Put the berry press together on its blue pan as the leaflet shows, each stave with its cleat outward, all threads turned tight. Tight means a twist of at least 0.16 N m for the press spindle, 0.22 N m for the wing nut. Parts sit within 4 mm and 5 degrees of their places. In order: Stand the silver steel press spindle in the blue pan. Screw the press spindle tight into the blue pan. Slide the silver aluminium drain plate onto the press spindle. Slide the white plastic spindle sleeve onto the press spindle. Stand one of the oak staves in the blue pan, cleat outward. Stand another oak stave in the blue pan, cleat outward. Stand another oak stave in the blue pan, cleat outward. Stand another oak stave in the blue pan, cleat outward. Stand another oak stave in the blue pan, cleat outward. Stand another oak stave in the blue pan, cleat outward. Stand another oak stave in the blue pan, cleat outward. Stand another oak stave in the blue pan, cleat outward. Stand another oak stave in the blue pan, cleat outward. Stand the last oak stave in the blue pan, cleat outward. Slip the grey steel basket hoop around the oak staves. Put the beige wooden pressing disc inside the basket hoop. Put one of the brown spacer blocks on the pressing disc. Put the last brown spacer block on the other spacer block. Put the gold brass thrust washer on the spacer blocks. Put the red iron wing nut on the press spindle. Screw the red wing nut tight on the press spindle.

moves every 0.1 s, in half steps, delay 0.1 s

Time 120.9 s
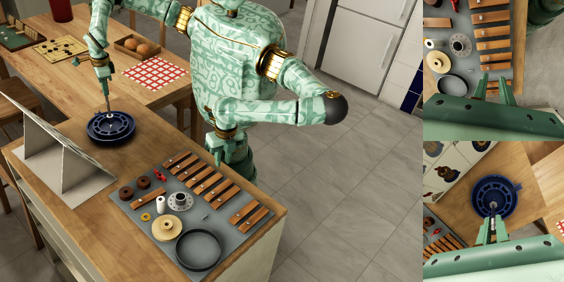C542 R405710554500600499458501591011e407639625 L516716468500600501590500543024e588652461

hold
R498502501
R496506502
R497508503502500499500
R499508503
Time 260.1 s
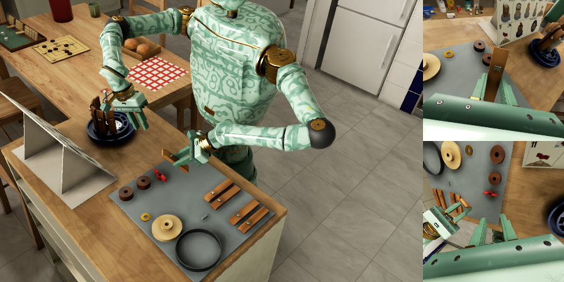C542 R450707497533594491414534538030e420654574 L475729482422562505499491600026e585675460

R552490449491474491500 L470472507491520528500
R539492459492480492500 L476478506493518523500e502520504
R526494471494486496500 L484482503495512518500
R515496485 L490490502498506510500
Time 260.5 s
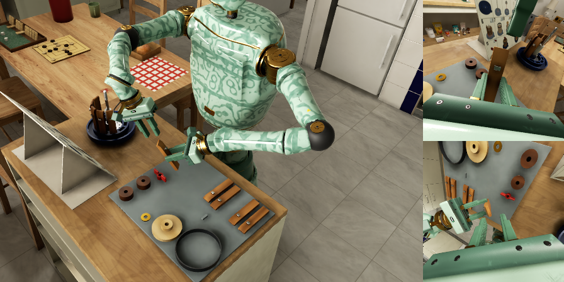C542 R460705487541591493411541519030e430657563 L469724484413547514514498599026e585677461

L496494502
R501500502500500500500
hold
hold
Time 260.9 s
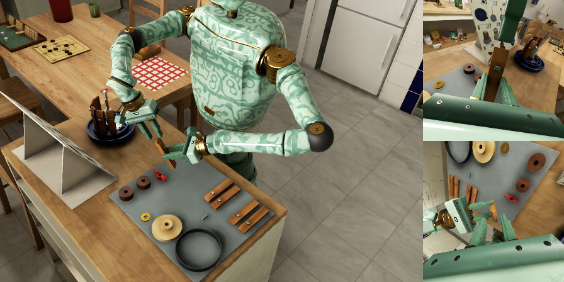C542 R462705485541591493411542516030e432657561 L468722484411543515517500599026e585678461

R508516499499500498494
R514532496501498497500
R518540496501498497500
R518536496
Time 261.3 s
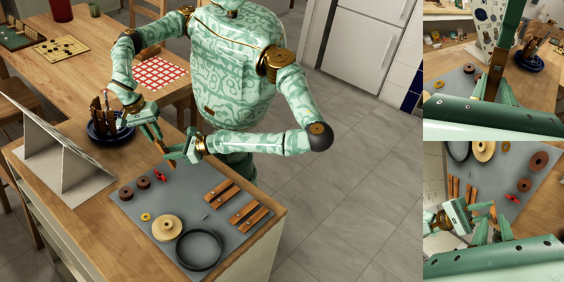C542 R463708485543590493411543516024e433660561 L468722484411543515517500599026e585678461

R511522500
hold
R501500502
R501500502500500500476
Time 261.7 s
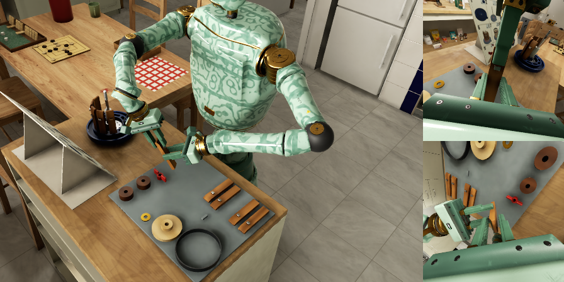C542 R466713484543590493411544515024e433663560 L468722484411543515517500599026e585678461

hold
hold
R500498500
L501498502501500502513
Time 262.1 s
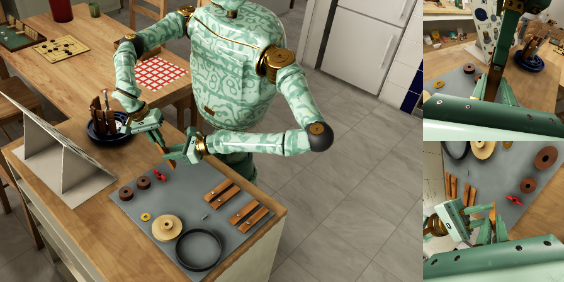C542 R466713484543590494411544515011e433663560 L468722484411543515517500599026e585678461

hold
hold
L500500500
R499500503 L502500499
R484506509498496501500 L511494500
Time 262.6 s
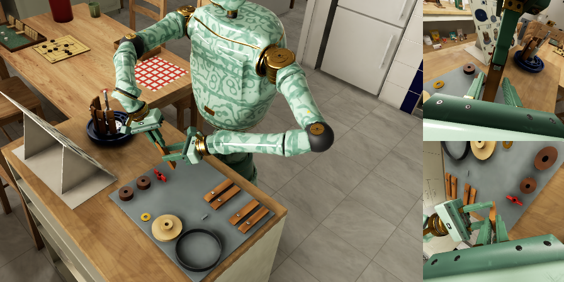C542 R466713484543590494411544515011e433663560 L468722484411542516517499599039e585679461

R470510520498492501500 L523490497
R465508540497482503500 L534490492500498496500
R469504558494470505500 L540496487502494490500
R468502567492462506500 L541506484504490485500
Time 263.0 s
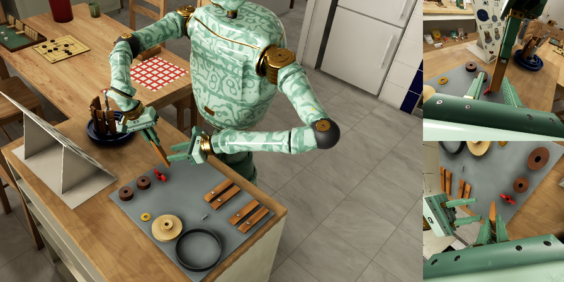C542 R461715488542590495410543509011e429664563 L472721483411543515516499599039e589676462

R467500569494462505500 L539516480505486482500
R469500568494462505500 L539520478506484480500
R469500568494462507500 L540520476506484480500
R467502569494460507500 L540518478506484480500
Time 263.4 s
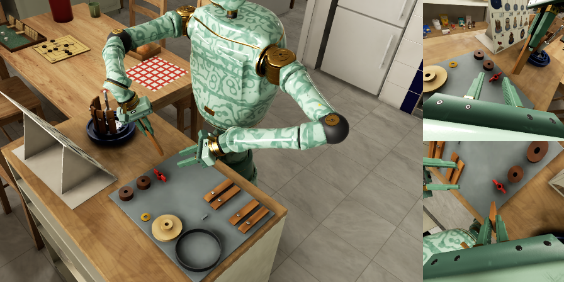C542 R453715503539592500410538479011e420665573 L481724478417555508505493600039e595672463

R467500569494460505500 L540520478507484477500
R469500568494462505500 L540520478507484477500
R467500567494462507500 L540520476505484478500
R467502569494462507500 L542520477505484478500
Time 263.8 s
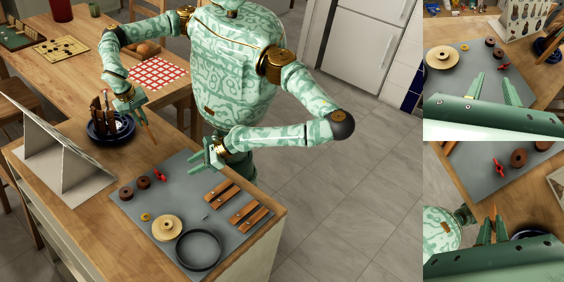C542 R446715517533594505418532453011e412666584 L490728473426567502492488599039e599670465

R467502567494462505500 L540520478506484480500
R467500567494460505500 L540520478506484480500
R467500567494460507500 L540518478505484478500
R467502567494462507500 L542518477507484477500
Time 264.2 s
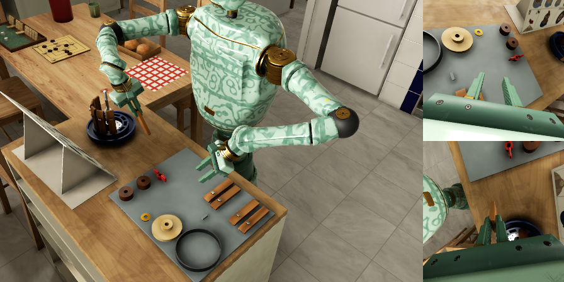C542 R439716531527596508433525431011e407667596 L498733468436577497479486597039e602669467

R467502567494462505500 L542518477507484477500
R468500567494462505500 L541518479506484480500
R467500567494462507500 L541518479506484480500
R467500567492460508500 L543520479507484477500
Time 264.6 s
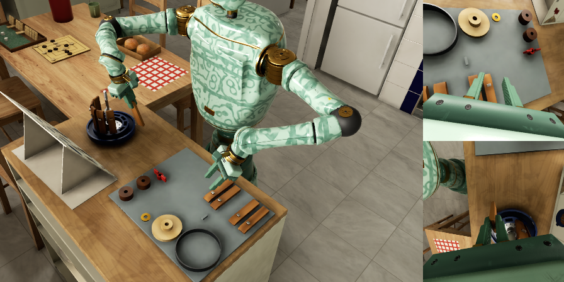C542 R432716545521597509453518414011e404668608 L507736463449586495466486593039e604668468

R466500566492460506500 L542518477507484477500
R466502566494462505500 L543518479505484478500
R463502565494462507500 L543518479505484478497
R463500560494462507500 L543518479506484480500
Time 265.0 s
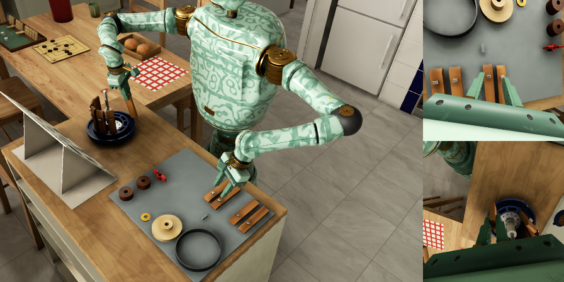C542 R424717558513599508478511403011e403670623 L516740459464593494453488587039e605668468

R460500557494462505500 L541518479506484480500
R453500552494462505500 L544518480507484477500
R445502544492464506500 L542516481507486477500
R439502531492464508500 L541516479505484478500
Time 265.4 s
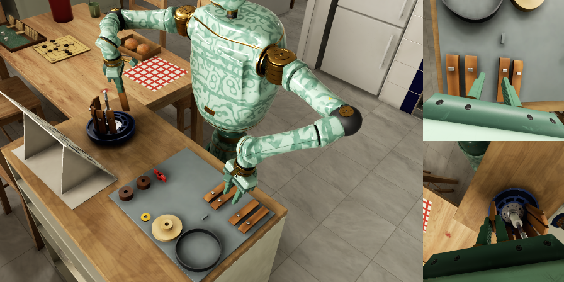C542 R415717570507600506505505400011e404671637 L525744455479598496442491581036e605668468

R434500519492462508500 L541518479506484480500
R431500507492462508500 L539516480506486480500
R436504498494466505500 L537514484505488482500
R462512484495478504500 L526508489502490486500
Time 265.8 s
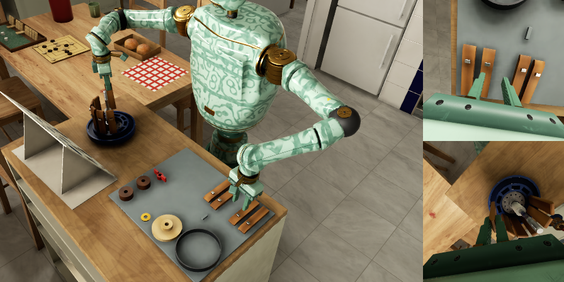C542 R401717573502600501531501405011e406674643 L533748450494600499433497574036e603668467

R489518474497488503500 L518506492502494490500
R502514479 L509502496
R503506492
R502500499
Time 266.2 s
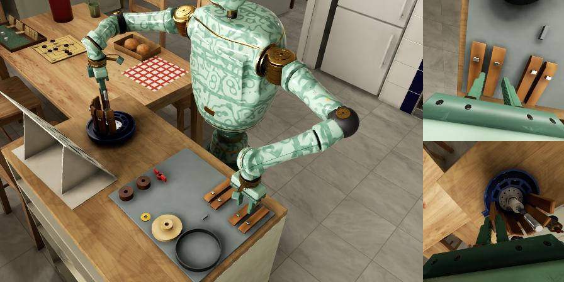C542 R398720569500600500539500408011e406676640 L537749449499600500430499571036e602668467

hold
L500500500500498500500
R501500497 L500506500
R502502495 L501510502500500500500
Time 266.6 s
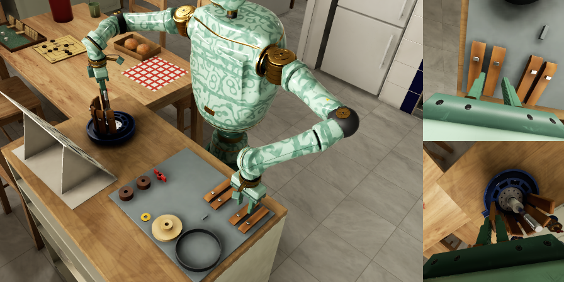C542 R398720569500600500539500408011e406677640 L537749449500600500429499571036e602668467

R502504495 L499510503
R502504495 L499510503
R501506497 L501510502
R502508499 L501508502
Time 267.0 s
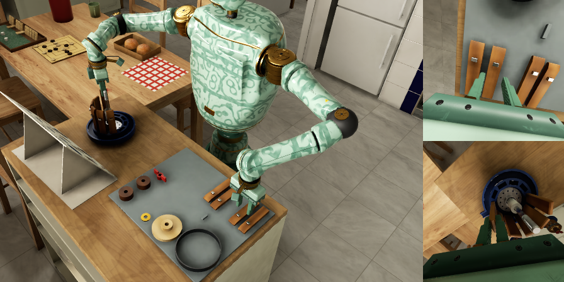C542 R399721567500600500539500408011e406677639 L536751449500600500430500571036e602669466

R501510502 L501506502
R501510502 L500506500499500498500
R502512499 L500506500
R500512500 L500508500
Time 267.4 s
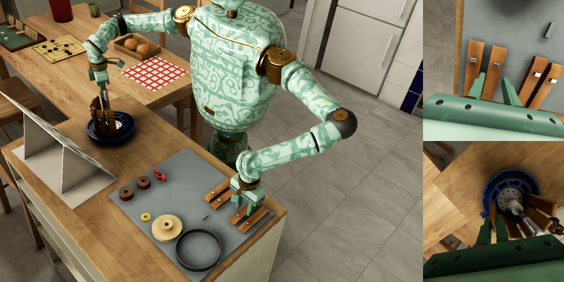C542 R399723568500600500539500408011e406678639 L536753449500600500430500571036e601670466

R500512500 L502508499
R500510500 L502506499
R503510501 L500506500
R502510499 L498506501
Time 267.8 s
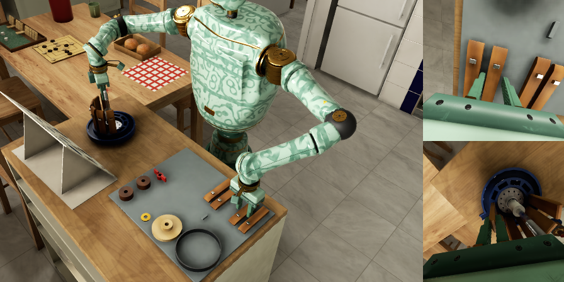C542 R399726567500600500538500408011e406679639 L537754449500600500430500571036e600670466

R500508500 L501506502
R500504500
hold
hold
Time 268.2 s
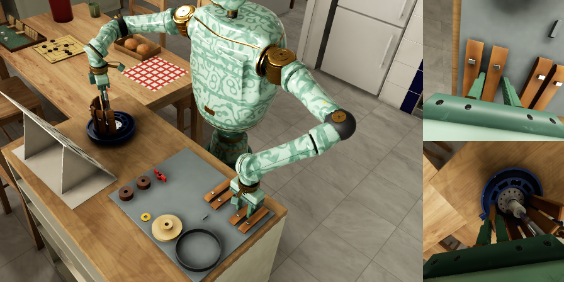C542 R399727567500600500539500408011e406680639 L537756450500600500430500571036e600670466

R500500500
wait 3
R500500500500500500513 L500500500500500500463
hold
hold
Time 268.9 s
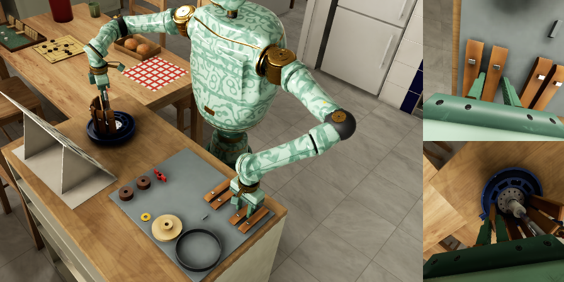C542 R399727567500600500539500408016e406680639 L537756449500600500430500571026e600670466

hold
L500498500
R501486502 L498486501499502503500
R503466501 L495468502
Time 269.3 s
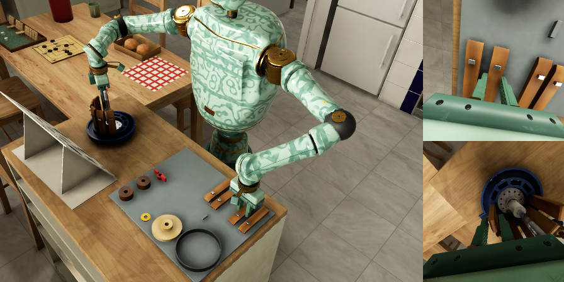C542 R399727567500600500539500408024e406680639 L537756449500600500430500571026e600670466

R503444501502508499500 L479460512496508511500
R503432501503516497500 L457466521494514520500
R502424499505526496500 L442472526492520527500
R504424498506534495500 L436476528491522530500
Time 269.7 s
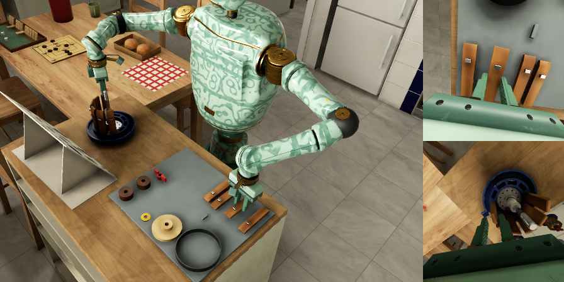C542 R399717568501600501534500406024e405675638 L532749451493600497434497575026e602669467

R509436491508538494500 L435476531491524530500
R518450481508538492500 L435474531491522530500
R527466468508538492500 L435474531491522530500
R533476457508540494500 L433474532490524533500
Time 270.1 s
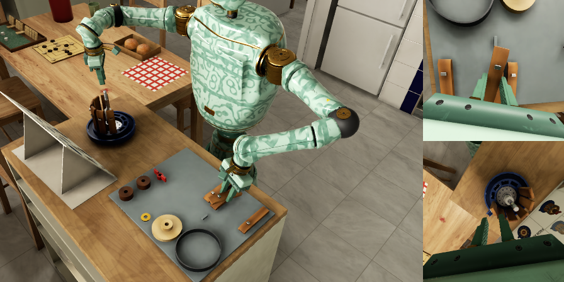C542 R401704566506600505509504400024e404665634 L519744457472596494448490585026e603669467

R539488450508538494500 L436474533490524533500
R544496446508538494503 L438474532491522530500
R548500441508538492500 L436472533491522530500
R547502439506538493500 L436472533492522532500
